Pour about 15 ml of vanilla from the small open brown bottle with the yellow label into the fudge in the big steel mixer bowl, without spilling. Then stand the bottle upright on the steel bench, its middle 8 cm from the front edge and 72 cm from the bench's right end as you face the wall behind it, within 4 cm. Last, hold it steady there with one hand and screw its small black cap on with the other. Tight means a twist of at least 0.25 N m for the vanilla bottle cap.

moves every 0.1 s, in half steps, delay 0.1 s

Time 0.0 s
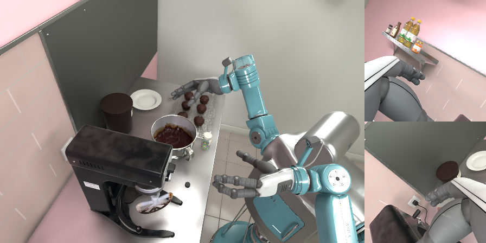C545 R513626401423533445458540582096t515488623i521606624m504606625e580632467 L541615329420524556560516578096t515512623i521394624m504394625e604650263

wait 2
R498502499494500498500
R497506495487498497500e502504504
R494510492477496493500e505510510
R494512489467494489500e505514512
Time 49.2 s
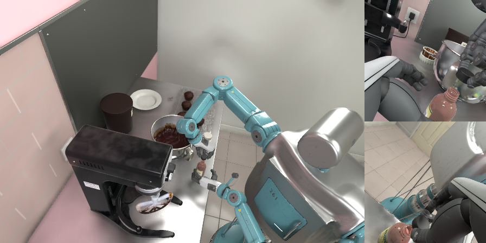C545 R548731421500600500597500478011t515529624i515566625m506545563e564668477 L550747410492542590600500509070t515496624i521411625m504410625e603726301

L500514516t500497500i500502500m500502500e500500516
L499522523t500494500i500504500m500502500e507510528
L499526531502498501500t500501500i500501500m500502500e511514536
L498526533e512514540
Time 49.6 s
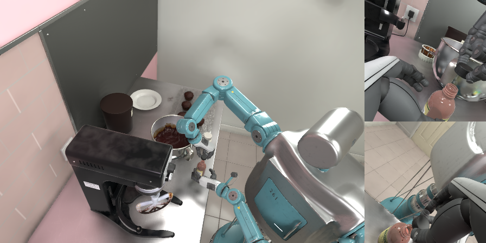C545 R548731421500600500597500478011t515529624i515566625m506545563e564668477 L549751413492542590600500509061t515490624i521415625m504413625e604727306

L498522530e509508535
L498516520e502500525
L499510513
hold
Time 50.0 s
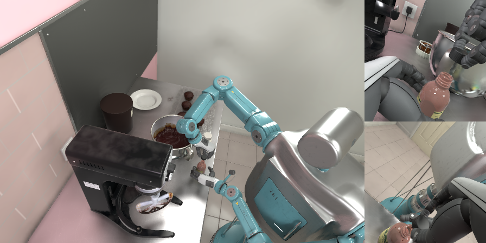C545 R548731421500600500597500478011t515529624i515566625m506545563e564668477 L549755419491542590600500510062t515492624i521415625m504414625e605728312

hold
hold
L501498498497500500500t500494500i500505500m500505500
L501498496e501502496
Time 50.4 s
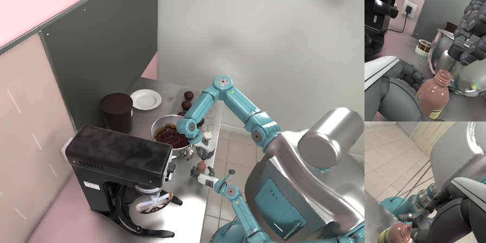C545 R548731421500600500597500478011t515529624i515566625m506545563e564668477 L549755419491542590600500510062t515491624i521415625m504414625e605728312

L501500496i500505500m500505500e504504495
Lt500496500i500505500m500505500e503504497
Lt500496500i500505500m500505500
Lt500496500i500505500m500505500
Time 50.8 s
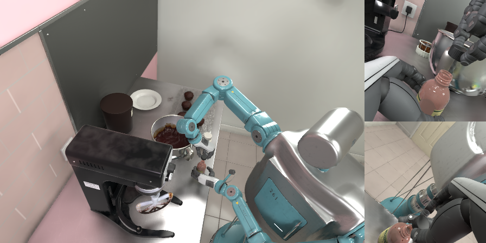C545 R548731421500600500597500478011t515529624i515566625m506545563e564668477 L549755418491543590600501510048t516485624i521421625m504421625e605728311

Lt500496500i500505500m500505500
Lt500501500i500499500m500505500
L500504500t500495500i500503500m500502500
L500506500t501481497i500511498m500505498
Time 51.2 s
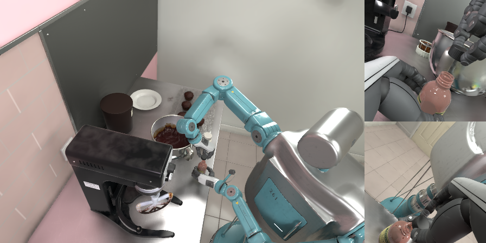C545 R548731421500600500597500478011t515529624i515566625m506545563e564668477 L549755418491543590600500510044t515484624i521424625m504425626e606728311

L500506500t502468492i499520495m500508497
Lt502466490i499521495m500510497
Lt502466489i499522494m500512497
hold
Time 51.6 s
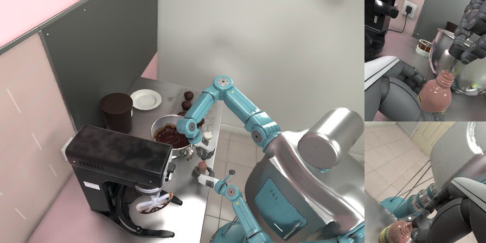C545 R548731421500600500597500478011t515529624i515566625m506545563e564668477 L549755419491542590600501510040t516481624i521426625m504426625e606729311

Li500523494
R500504500
R503510500
R503512500
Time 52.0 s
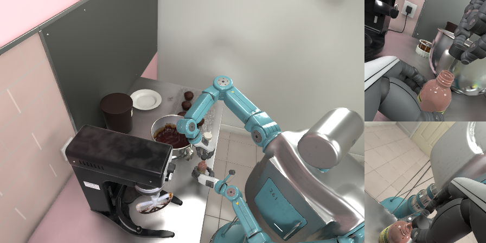C545 R548732421500600500597500478011t515529624i515566625m506545563e564668477 L549755419491543590600501510040t516481624i522426625m504426625e606729311

R503512500
R503510500
R503510500
R500510500
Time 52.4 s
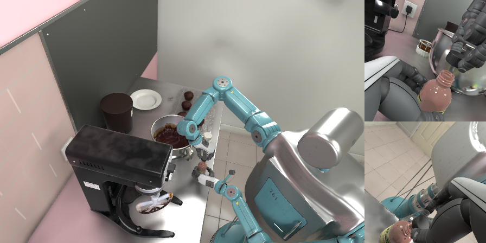C545 R549734421500600500597500478011t515529624i515566625m506545563e564669477 L549755419491543590600501510040t516481624i522426625m504426625e606729311

R500512500
R500512500
R500512500
R500510500
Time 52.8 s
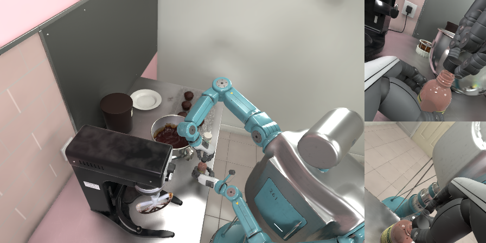C545 R549736421500600500597500478011t515529624i515566625m506545563e564671477 L549755419491543590600501510040t516481624i522426625m504426625e606729311

R500510500
R499510502
R499512502 Lt501467490
R500512500
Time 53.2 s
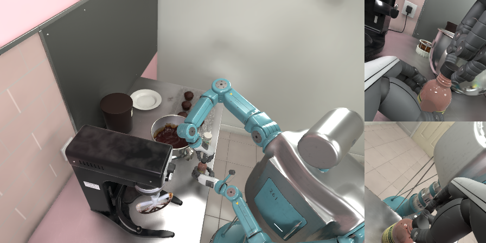C545 R549738421500600500597500478011t515529624i515566625m506545563e564673477 L549755419491543590600501510040t516481624i522426625m504426625e606729311

R500512500
R500510500
R500510500
Rt501509498i502492498
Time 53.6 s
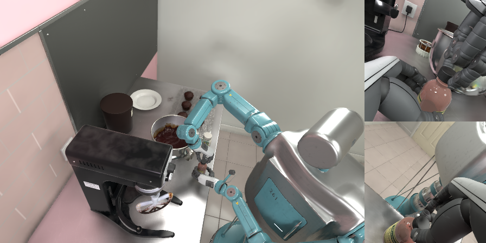C545 R549740421500600500597500478011t515529624i515565625m506545563e564675477 L549755419491543590600501510040t516481624i522426625m504426625e606729311

R500500500t501512497i502490497 L500500500
Rt501513497i502489497
hold
hold
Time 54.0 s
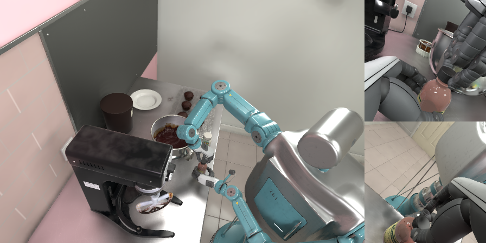C545 R549740421500600500597500478011t515529624i516565625m506545563e564675477 L549755419491543590600500510040t516481624i522426625m504426625e606729311

hold
hold
Rt501513496i501488497
Rt502522492i503479493m500500501
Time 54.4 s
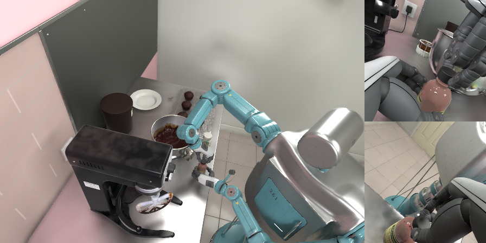C545 R549740421500600500597500478011t515529624i516565625m506545563e564675477 L549755418491543590600500510040t516481624i522426625m504426625e606728311

Rt504533486i505468486
R500502500500504500500t505537483i507465483
R501502498500530500500i506465482
R501502498500562500500t505537482m500500499
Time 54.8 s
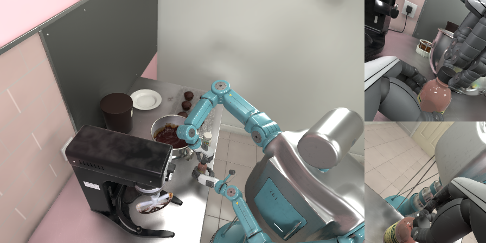C545 R549740421500600500597499474009t515530624i516564624m506545563e564669477 L549755418491543590600500510040t516481624i522426625m504426625e606728311

R500502500500588500500
R497502500500604500500i506466483
R499502502500608500500
R499502502499608502500e570452514
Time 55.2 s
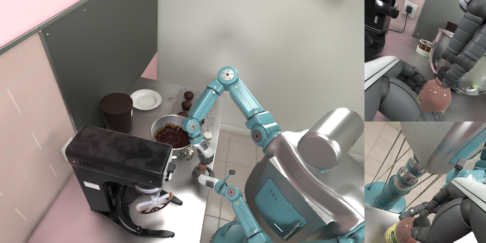C545 R550741421501600500562500422009t515531623i516564625m506545563e573648476 L549755418491543590600500510040t516481624i522426625m504426625e606728311

R499502502502608501500e581478523
R497502500500606500500e578486521
R497502500500598500500e560478508
R497502500500582500500
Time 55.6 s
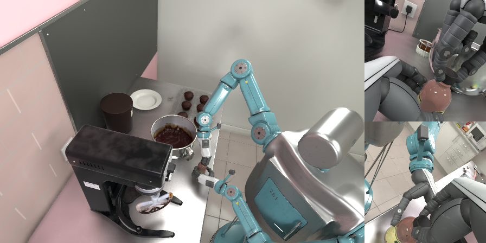C545 R550741421501600500490500400009t515531623i516564625m506545563e588643480 L549755419491543590600500510040t516481624i522426625m504425625e606728311

R497502500499548502500
R499502502499518502500
hold
hold
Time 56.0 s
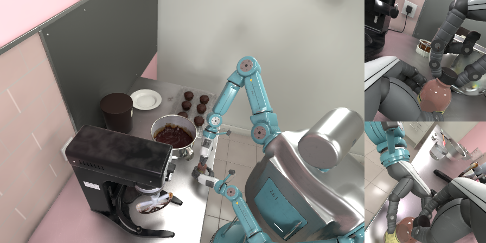C545 R550741420500600499461499408009t515531623i516564625m506545563e590640479 L549755419491543590600500510040t516481624i522426625m504425625e606728312

R500500500500500500500
hold
hold
hold
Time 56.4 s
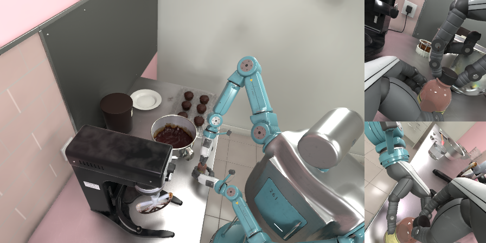C545 R550741420500600498460499408009t515531623i516564625m506545563e590640479 L549755419491543590600500510040t516481624i522426625m504425625e606728311

R500500500500500500500
hold
hold
hold
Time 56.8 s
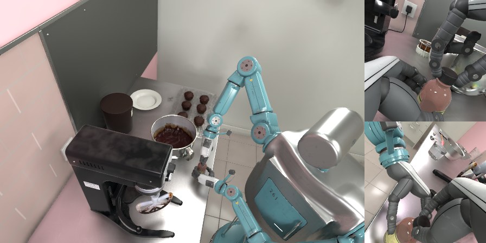C545 R550741420500600498460498408009t515531623i516564625m506545563e590640479 L549755419491543590600500510040t516481624i522426625m504425625e606728311

Rt506535484i506466484
Rt503518494i502483494
Rt499500500i501500500
Rt499499500i501501500
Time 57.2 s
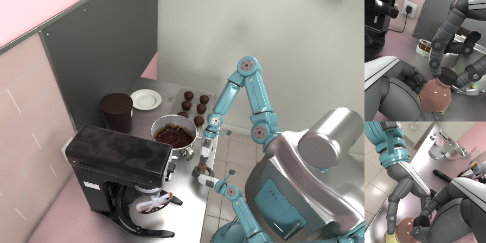C545 R550741420500600498461498408010t516531624i515565625m506545562e590640479 L549755419491543590600500510040t516481624i522426625m504425625e606728311

Rt499499500i500501500
Rt500498500i500501500
Rt499497500i500502500
Rt500492500i500506500m500499505
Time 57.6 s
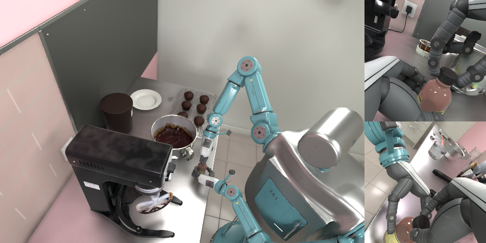C545 R550741420500600498460499408013t515528624i516568625m506545562e590640479 L549755419491543590600500510040t516481624i522426625m504425625e606728311

Rt500493500i500506500m500498507
Rt500496500i499503500m500498508
Ri499499500m500500506
Rm500501505
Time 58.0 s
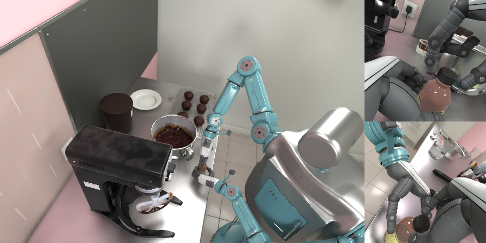C545 R550741420500600498460499408022t515522624i515573625m506542570e590640479 L549755418491543590600500510040t516481624i522426625m504425625e606728311

Ri500499500
R499500502503480500500
R496502502503450500500
R495502503502424501500e480554520
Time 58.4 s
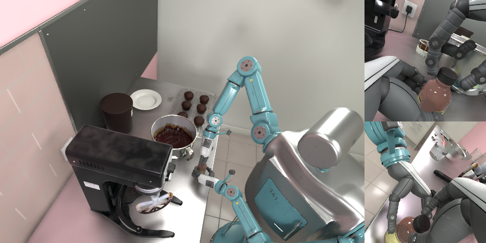C545 R550741420500600500470500405022t515521624i515572625m506544574e589643480 L549755418491543590600500510040t516481624i522426625m504425625e606728311

R496502502500408500500
R497500500500400500500
R498500499500400500500
R500500500500400500500
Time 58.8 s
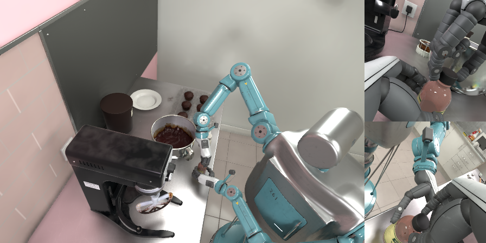C545 R549741421500600499536500407022t515521624i515572625m506544574e580657482 L549755418491543590600500510040t516481624i522426625m504426625e606728311

R502500501501400498500
R502500501503400500500
R502502501502400501500
R502502501502400501500
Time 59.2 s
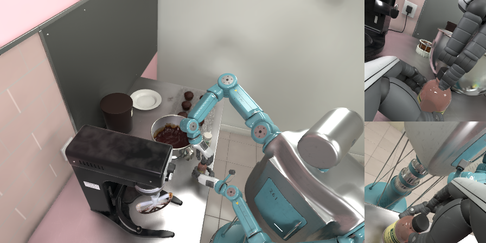C545 R549741421500600499589500454022t515522624i515572625m506544574e567673479 L549755418491543590600500510040t516481624i522426625m504426625e606728311

R500500500503398500500
R500500500503398500500
R500500500503400500500
R502500501502410501500e467526468
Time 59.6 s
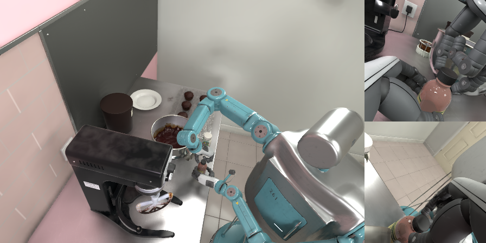C545 R549741421500600499597500526022t515522624i515572625m506544574e557688471 L549755418491543590600500510040t516481624i522426625m504426625e606728311

R502500501500424500500e470492474
R500500500500434500500e472472478
R501500498500432500500e473464482
R500500500500422500500e475462480
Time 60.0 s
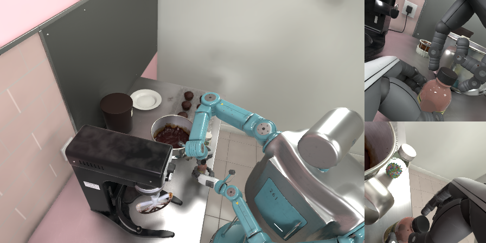C545 R549741421500600499568501573022t515522624i515572625m506544574e551684466 L549755418491543590600500510040t516481624i522426625m504426625e606728311

R502500501502416501500e477464480
R502500501502418501500e483468485
R500500500500432500500
R500500500501462498500e495492496
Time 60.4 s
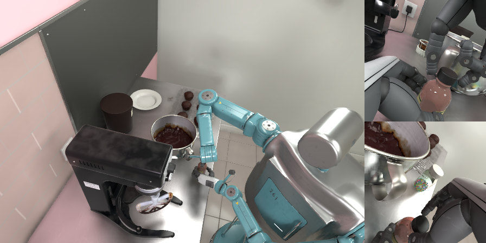C545 R549741421500600499516501599022t515522624i515572625m506544574e548678463 L549755418491543590600500510040t516481624i522426625m504426625e606728311

R500502500501488498500
R500500500500498500500
hold
Lt501467490i498523494m501513496
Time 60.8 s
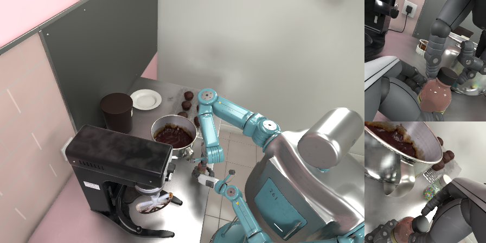C545 R549741421500600500504500600022t515522624i515572625m506544574e547678463 L549755418491543590600500510040t516481624i522426625m504426625e606728311

hold
hold
Rt500504500i500496500
hold
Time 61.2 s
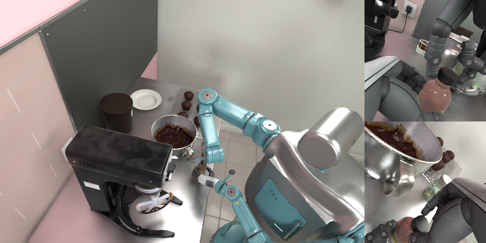C545 R549741421500600500505500600021t515522624i515572625m506544574e547678463 L549755419491543590600500510040t516481624i520426625m505426625e606728311

Ri500496500
Rt500503500i500495500
hold
Rt500498500i500495500
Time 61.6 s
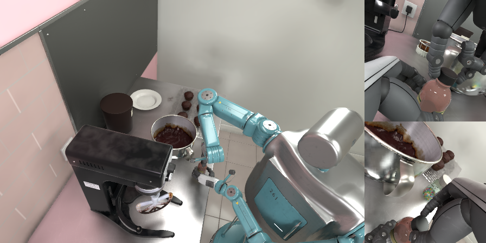C545 R549741421500600500505500600015t515525624i515567625m506544574e547678463 L549755418491543590600500510040t516481624i520426625m505426625e606728311

Ri500495500
Rt500502500i500498499
Rt502519496i503483494m500500498
Rt503533488i505471486m500500497
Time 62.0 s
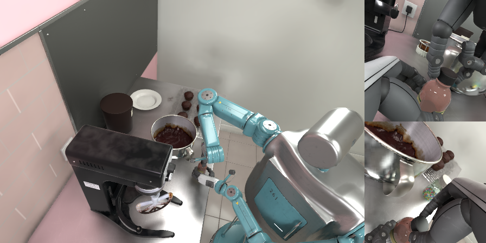C545 R549741421500600500505500600014t515525624i515564625m506544574e547678463 L549755418491543590600500510040t516481624i520426625m505426625e606728311

Rt504539483i507464481m500500497
Rm500500497
R500500500t504533487i505468484m500500497
R500500500500502500500t503526491i504474489m500500497
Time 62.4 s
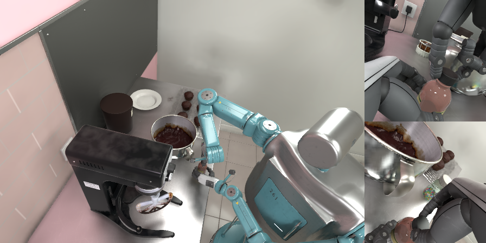C545 R549741421500600500505500600010t515528624i516562625m506544570e547678463 L549755419491543590600501510040t515481624i520426625m505426625e606728311

R502500501500524500500t503519494i503481493m500500497
R502500501500554500500t503517495i503484494m500500497
R500502500500582500500m500500497
R500502500500598500500t502517495i502483494m500500497
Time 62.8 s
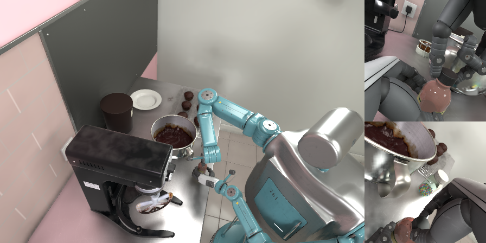C545 R549741421500600500530500595011t515527624i516563625m506544566e548678463 L549755419491543590600500510040t515481624i520426625m505426625e606728311

R500500500498606499500t502518495i502482494m500500497
R500500500498606499500t502520494i503480493m500501498
R500500500500606500500t502517495i503483494
R498500499500606500500t502518495i502481494m500501499
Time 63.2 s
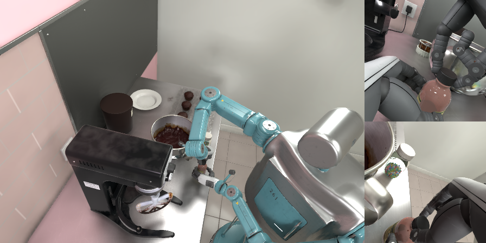C545 R549741421500600499588500548011t515528624i516563625m507544563e554678470 L549755418491543590600500510040t515481624i520426625m505426625e606728311

R499502502500606500500t503516495i502482494
R499500502500606500500
R499500502500606500500t503519494i504479492
R499502502500606500500t504523493i504475490e582502546 Le503502500
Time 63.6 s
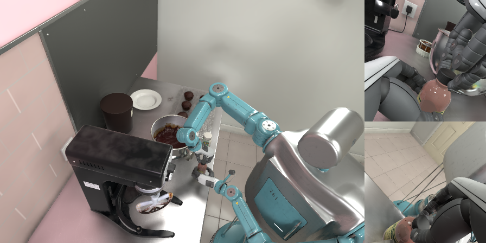C545 R549741421500600500596500473011t515528624i516563625m507545562e567677479 L549755418491543590600500510040t515481624i520426625m505426625e606728311

R499500502500584500500t504527490i504471487
R500500500499552502500t505530488i502468484
R500502500500530500500t507533486i499465481
R498500499500524500500t509536483i504463479 L500502500
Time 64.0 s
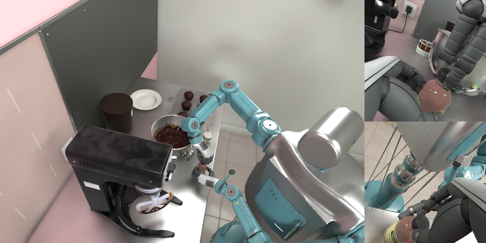C545 R549741421501600499569499428010t513529624i517563625m507545562e578677484 L549755418491543590600500510040t516481624i520426625m505426625e606728311

R499500502502524501500i507464480
R499502502500526503500
R500502500500532503500
R500500500500542500500t505535483i508464481
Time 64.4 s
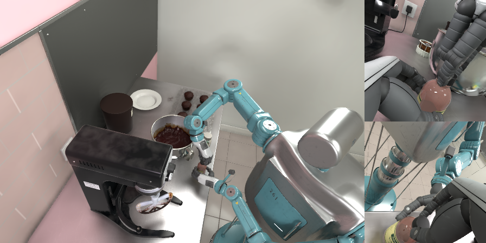C545 R549741420501600499553499415010t516529624i515563625m507545562e584677486 L549755419491543590600500510040t516481624i520426625m505426625e606728312

R499500502500548500500
R499502502502550501500e552502511
R499502502502550501500
R499500502502552501500
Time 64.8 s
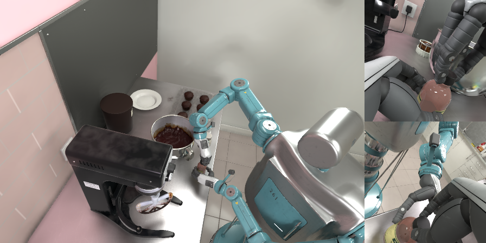C545 R549741420501600499521499402010t513529623i515563625m507545562e594677488 L549755419491543590600500509040t516481624i520425626m505425625e606728312

R499500502502552501500
R499502502502552501500
R499502502500552503500t512536483i507465481e545492500
R499500502502550501500
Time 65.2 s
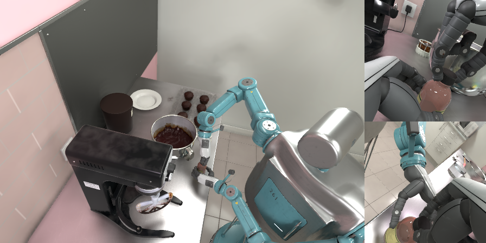C545 R549741420501600499483499401010t509529623i516562625m507545562e604675489 L549755419492543590600500509040t516480624i520425626m505425626e606728312

R499500502502536501500
Rt516537483
R499500502502504501500
hold
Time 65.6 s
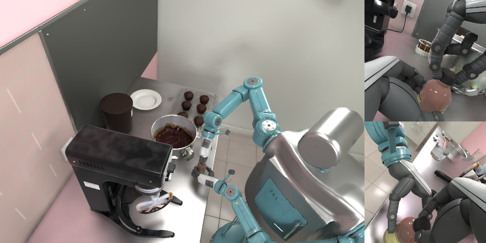C545 R549741420501600499463499407010t508529623i517562625m507545562e607674489 L549755419492543590600500509040t516480624i520425626m505425626e606728312

hold
R499502502502506501500t516537482i506466482
R499502502502514501500
R499502502503518503500
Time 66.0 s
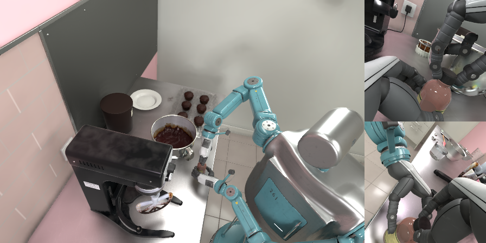C545 R549741420501600498460499408010t510529623i517561625m507545562e608673489 L549755419492543590600500509040t516480624i520425626m505425626e606728312

R497502503503518500500e508502499
R497502503503514500500
Rt517538482
hold
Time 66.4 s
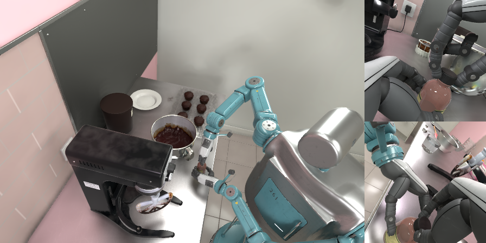C545 R549741420501600499450499413010t509529623i517561625m507545562e610673489 L549755419492543590600500509040t516480624i520425626m505425626e605728312

hold
R500500500500500500500t519538482i506467483 L500500500500500500500
hold
hold
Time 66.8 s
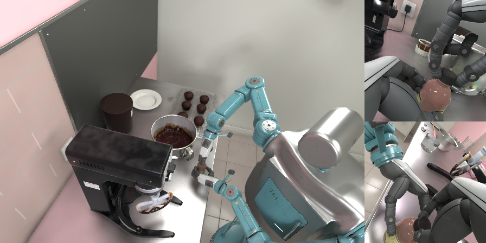C545 R549741420501600498450499413010t510529623i517561625m507545562e610673489 L549755419493542590600500508040t515480624i520425626m505425626e605727311

hold
Rt520539481i506468483
Rt514524492i503479492
Rt502504499i500496499
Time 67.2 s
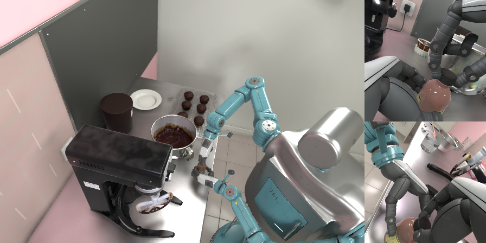C545 R549741420502600498450499413010t510528623i517561625m507545562e610673489 L549755419493542590600500508040t515480624i520425626m505424626e605727311

Rt499499500i499501500
Rt500499500i499501500
Rt502499500i499502500
Rt502498500i499503500
